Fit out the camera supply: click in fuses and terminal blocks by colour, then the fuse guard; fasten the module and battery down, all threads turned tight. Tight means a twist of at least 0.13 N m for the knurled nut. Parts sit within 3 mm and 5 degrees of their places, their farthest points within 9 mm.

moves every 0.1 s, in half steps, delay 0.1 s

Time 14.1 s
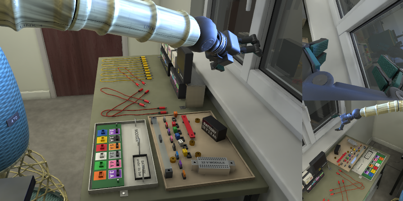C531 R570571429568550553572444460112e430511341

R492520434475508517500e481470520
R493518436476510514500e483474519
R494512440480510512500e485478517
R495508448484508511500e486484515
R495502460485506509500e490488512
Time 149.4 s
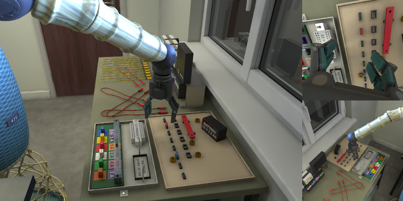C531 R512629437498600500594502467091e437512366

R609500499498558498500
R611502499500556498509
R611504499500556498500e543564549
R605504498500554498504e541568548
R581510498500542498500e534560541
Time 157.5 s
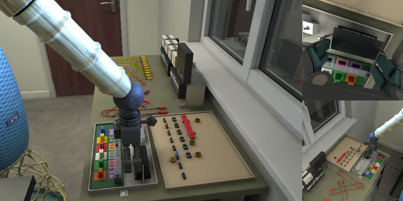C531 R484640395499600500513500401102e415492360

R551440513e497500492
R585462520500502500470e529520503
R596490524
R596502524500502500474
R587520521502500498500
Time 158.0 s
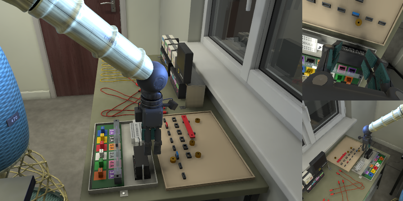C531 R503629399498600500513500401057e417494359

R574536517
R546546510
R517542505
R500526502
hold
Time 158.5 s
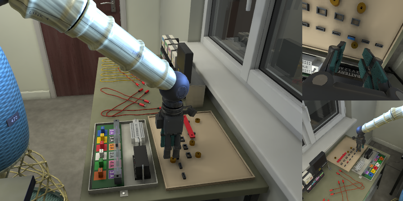C531 R516638402499600500513500401044e430505364

hold
hold
R500516498500500500484
R499532496
R500536498
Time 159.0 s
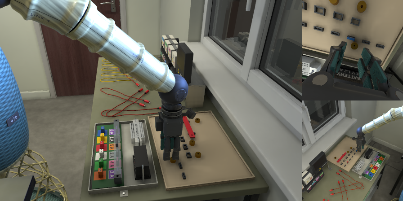C531 R515641402499600500513500401031e431506364

R498530500
R498520500
R500514500
R500510500
R500506500
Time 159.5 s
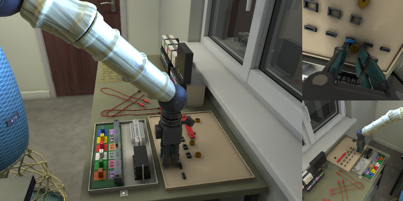C531 R515648401499600500513500401028e434509365

hold
R500500500500500500471
hold
hold
hold
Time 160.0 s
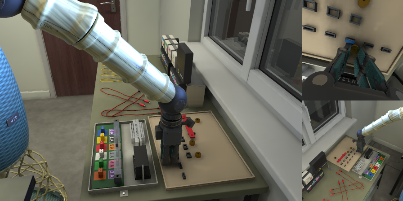C531 R515648401499600500513500401019e435509365

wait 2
R500478500e490492492
R498452502500498500500e479480487
R495424507500486500500e469470483
R491414516500468500500e468468477
R483436529500440500500e480484465
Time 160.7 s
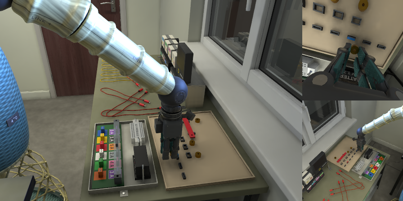C531 R515639402499600500518500402019e431505363

R477464541500416500500e495502458
R476486547500404500500e507518458
R476492549500400500500e513524459
R474498549500402500500e518528462
R474500547500402502500
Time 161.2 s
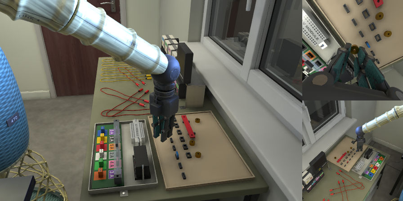C531 R510629413499600500581500441019e429506353

R474500547500402502500
R474500547502402500500
R474500547502402500500
R474502547502400500500e526540475
R474502547500400500500e529542479
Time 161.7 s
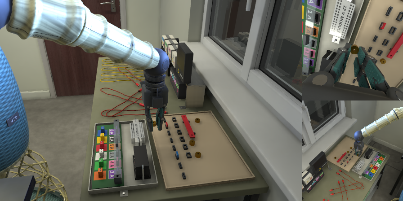C531 R502629425499600500596501529019e434514346

R474500547500402500500e526540487
R474500547500402502500e525540492
R474500547500402502500e526540495
R476500547502402500500e526538497
R474502547502400500500e527538501
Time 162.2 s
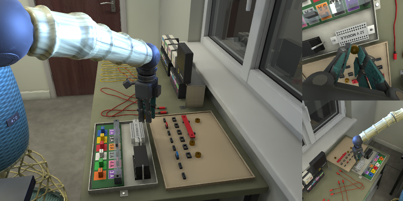C531 R496629438499600499534501594019e441524343

R474504547502400500500e527540505
R474506549500402500500e528542509
R474512547500404500500e529544513
R475520545500408500500e527544516
R483532531502434500500
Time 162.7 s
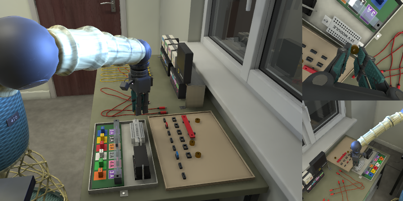C531 R489630451499600499445500583019e449535345

R491538516500466502500
R497526505500486502500
hold
hold
hold
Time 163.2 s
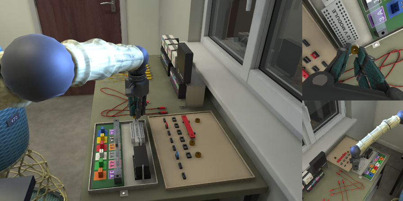C531 R487637456499600500420499561019e452542347

R500506500
R500512500
R500512500
R500510500
R500512500
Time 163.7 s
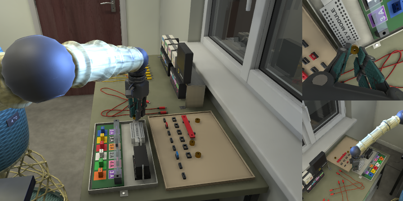C531 R487639456499600500421499561019e453542347

R500514500
R500514500
R498512500
hold
hold
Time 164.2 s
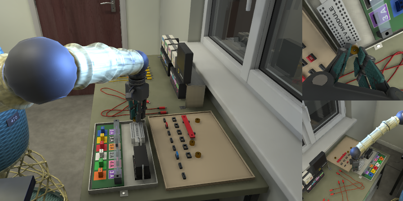C531 R487641456499600500421499561019e453543348

R498504500
R498502500500500500510
R498500500500500500506
hold
hold
hold
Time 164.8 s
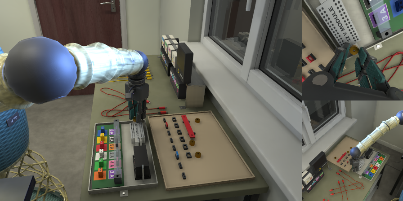C531 R486642456499600500421499561025e453543348

R498500498
R495500493
R492500487e497502484
R489498486e497502482
hold
R498500498
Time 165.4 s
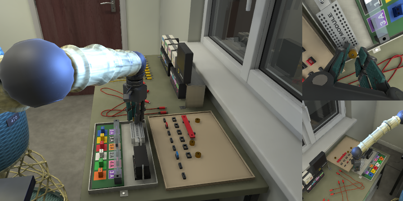C531 R485641453499600500421499561025e453543345

hold
R500500500500500500475
hold
hold
hold
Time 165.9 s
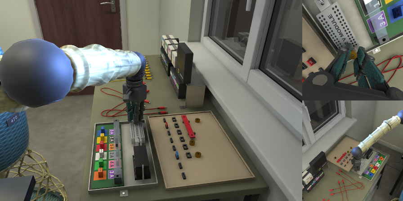C531 R484642453499600500421499561017e452543345

hold
R498502502
R498504502
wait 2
R498504500500546500500
R498506500500592500500e489468518
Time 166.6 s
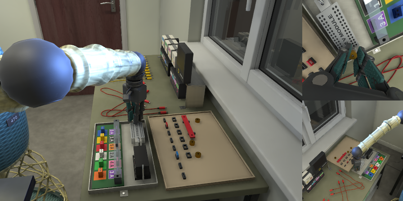C531 R484642453499600500423499564016e452543345

R498506500500608500500
R498506500500610500500e483454527
R498506502498612500500
R498506502498612500500e480452536
R498506502498612500500
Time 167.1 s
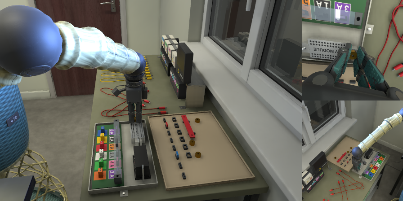C531 R484642453499600500513500599016e448531351

R498506502498612502500
R498504502498612502500e474448547
R498504502498612500500
R498504502498612502500
R498504502498612502500e466452561
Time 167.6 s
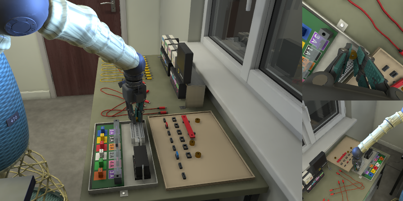C531 R484642452499600500592501538016e441517363

R498502502498612502500
R498502502500612502500
R498502502498610500500e462460572
R499502504498610500500
R498502502500612502500
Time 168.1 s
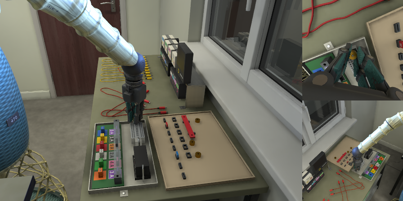C531 R484642452499600500580501440016e431504380

R499502504500610500500
R498502502500602500500e465480567
R498502502500596500500e482490538
R498502502500594502500e491496520
R498502502500592502500e499502504
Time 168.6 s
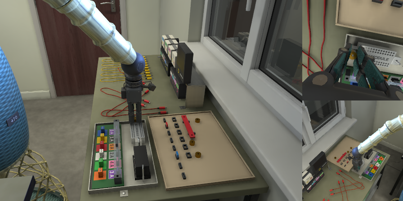C531 R484642452499600500495500400016e421498397

R498502502500592502500e502502500
R498500502500592502500e505502495
R498500502500592502500e505502495
R498500502500592502500e505504493
R498500502500592502500e505504495
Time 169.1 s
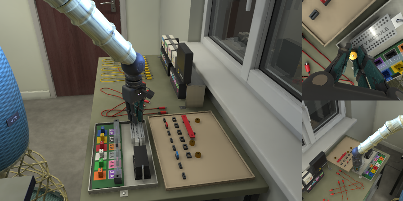C531 R484642452500600500421500439016e421497398

R498500502500592502500e504502497
R498500502500594502500e504502497
R498500502500586502500e508504488
R498500502500550502500
R498500502500516502500e506504491
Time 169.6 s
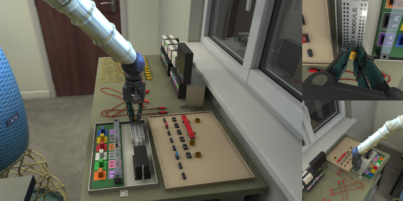C531 R485642452500600500401500516016e421498398

hold
hold
R498500502500500502510
R498500502502500502509
hold
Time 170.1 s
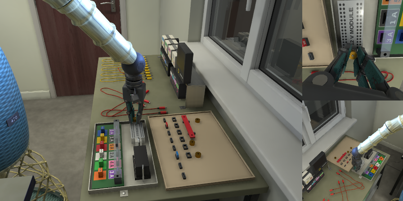C531 R484642453499600500402499519024e421498398

R500500498500498500500
R500500500500488500500
R498498500500450500500
R500498498500412500500e535520435
R502498498500394500500
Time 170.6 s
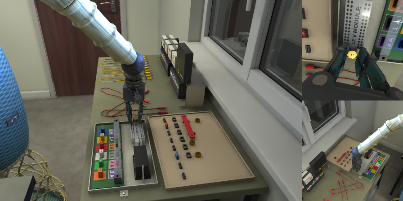C531 R484642453499600500400499493025e423499394

R502500500500390500500e547538419
R500500500500390500500
R500500498500390500500e542546426
R500500500502390500500
R500502500502390500500e539552434
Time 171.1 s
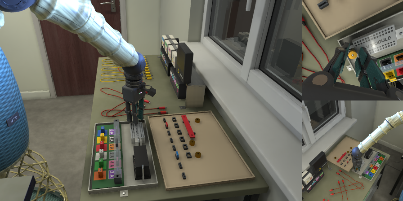C531 R484641453499600500455499411025e435509373

R500502500500390500500e538554440
R500502500500390500500
R500500500500388500500e532554450
R498500500500390500500e530556452
R498500498500390500500
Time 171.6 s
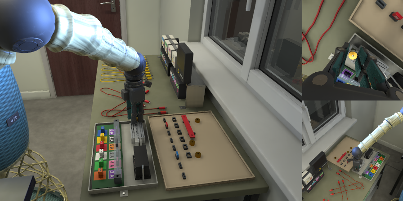C531 R484641453499600500554501416025e444523357

R498502500500390500500e522552464
R500500500502390500500
R500502500502390500500e521552468
R500500500500392498500e520548474
R498502502500394498500
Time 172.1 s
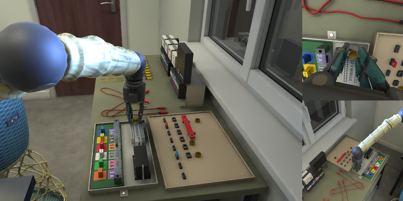C531 R484642453499600500600501504025e450537347

R500500502500394500500e513542481
R500500500500394500500
R500500500500394500500e513542481
R500498502500394500500
R500502500500396500500e510536486
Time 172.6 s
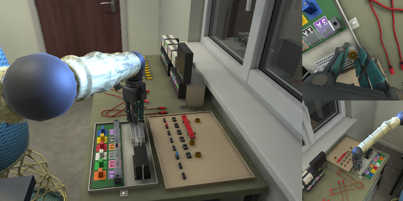C531 R484641453499600500551501586025e454548342

R500502500502396500500e509538484
R500500500502394500500e510540486
R500498500500394500500
R498500502500394500500e507530493
R498500502500396500500e507532493
